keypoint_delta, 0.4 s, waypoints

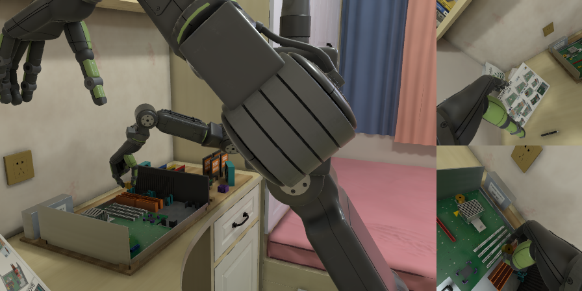R -289 409 1136, 18 98 -3, -97 18 14, 9, tips 15 30 124, 17 63 125, 6 45 62, -10 43 56, -22 42 51. L -209 58 499, 0 100 2, 96 0 -27, 96, tips 15 12 123, 21 -106 124, 4 -106 125, -13 -107 122, -28 -104 102. Base. Camera 531, 0 25 97, 100 1 0

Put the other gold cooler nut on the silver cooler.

R455530415492502515509499503t504521493i502479492m500499501r500500500l500500500 L500500500
